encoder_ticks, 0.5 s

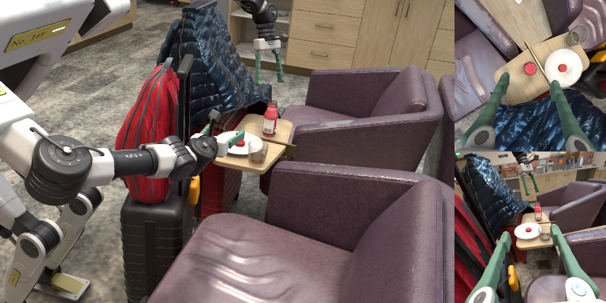R joints 101 8 -90 73 -10 21 -125, 602 243 767, -2 98 -18, 100 3 5, 90. L joints -13 124 4 65 -26 47 -107, 621 714 782, 24 -20 -95, -64 -77 0, 92. Torso joints 244. Camera 958 -860 1361, -26 83 -49, 94 33 6
3194,2134,1021,2874,1931,2284,628,90,1904,3455,2098,2785,1754,2578,831,92,244

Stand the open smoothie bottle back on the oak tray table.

3194,2134,1021,2874,1931,2284,628,90,1905,3456,2097,2785,1753,2579,831,92,244
